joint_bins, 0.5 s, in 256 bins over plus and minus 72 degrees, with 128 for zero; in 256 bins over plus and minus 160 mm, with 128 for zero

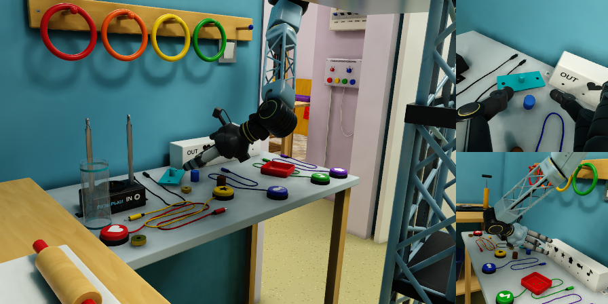R joints 34 96 19 126 152 80 -141, 551 58 68, 82 22 -53, 33 -94 11, 69, tips 0 -47 176, 30 125 157, 0 45 178, -30 124 157. Torso joints 774. Camera -216 812 370, 63 -73 -25, -75 -66 3

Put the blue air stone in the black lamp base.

127 133 126 121 126 127 130 75 128 140 128 128 128 128 128 117 128 128 128 128 128
